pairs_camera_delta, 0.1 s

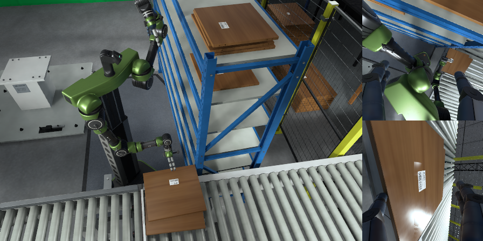R -69 371 1977, 22 97 -10, 14 -13 -98, 126, tips 0 -81 143, 12 74 147, -12 74 147. L -170 -523 1629, 11 61 78, 44 68 -59, 126, tips 0 75 145, 12 -74 147, -12 -74 147. Camera 1864, 0 -65 -76

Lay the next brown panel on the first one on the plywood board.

R: position x=+6 y=+33 z=-26 rotation rx=-1.2 ry=+0.1 rz=+0.0 grip=-5 thumb thumb_x=+0 thumb_y=+11 thumb_z=+5 index index_x=+0 index_y=-1 index_z=+1 middle middle_x=+0 middle_y=+0 middle_z=+0 | L: position x=+1 y=+2 z=-2 rotation rx=+0.1 ry=-0.1 rz=+0.0
